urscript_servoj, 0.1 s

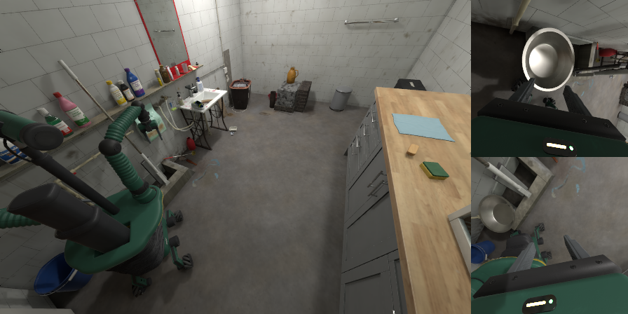R joints 20 -1 -14 86 2 96 -33, 340 -373 966, 0 4 -100, 0 -100 -4, 70. L joints 99 50 53 137 -26 17 -2, 343 320 574, 36 -38 -85, 37 -78 50, 70. Torso joints 354. Base. Camera -745 -593 1648, 66 -23 -71, -41 -91 -9
servoj([0.3410, -0.0166, -0.2416, 1.4973, 0.0271, 1.6829, -0.5781]) # right
rq_move(93) # right
servoj([1.7239, 0.8767, 0.9270, 2.3858, -0.4528, 0.2889, -0.0413]) # left
rq_move(93) # left
set_torso([0.354])
set_base([0.000, 0.000, 0.0000])

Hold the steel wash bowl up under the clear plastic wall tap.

servoj([0.2943, -0.0342, -0.1941, 1.6518, 0.0571, 1.5609, -0.4881]) # right
servoj([1.6682, 0.9202, 0.8595, 2.3529, -0.4774, 0.2546, -0.0461]) # left
set_base([0.000, 0.000, -0.0004])
